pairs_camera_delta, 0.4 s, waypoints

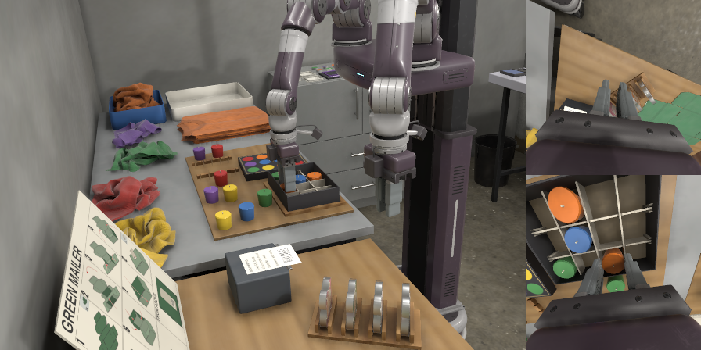R 66 22 1354, 9 91 40, 26 37 -89, 39. L 246 63 989, 9 91 40, 45 32 -84, 16. Base. Camera 634, -8 -91 -40

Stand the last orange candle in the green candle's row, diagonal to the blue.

R: position x=+0 y=+5 z=+3 rotation rx=-0.1 ry=+0.0 rz=+0.1 grip=-10 | L: position x=+0 y=+0 z=+0 | base forward=+0 left=+0 turn_left=+0.0
